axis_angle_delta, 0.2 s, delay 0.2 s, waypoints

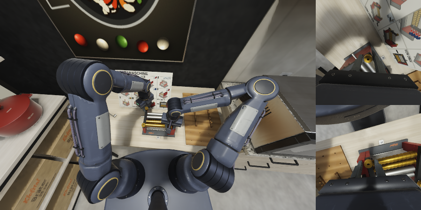R 306 -97 977, 0 0 -100, 29 96 0, 35. L 454 51 978, 0 0 -100, 68 -73 0, 35. Base. Head -3 55. Camera 45 -5 1596, 57 -3 -82, -6 -100 0

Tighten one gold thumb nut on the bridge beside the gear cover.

right position: 0.0 0.0 0.0; rotation: 0.01 0.00 1.00 6.2; gripper: 1.8
left position: 0.0 -0.1 0.0; rotation: 0.01 -0.06 1.00 5.5; gripper: 1.8
base: 0.0 0.0 0.0
head: 0.1 0.0
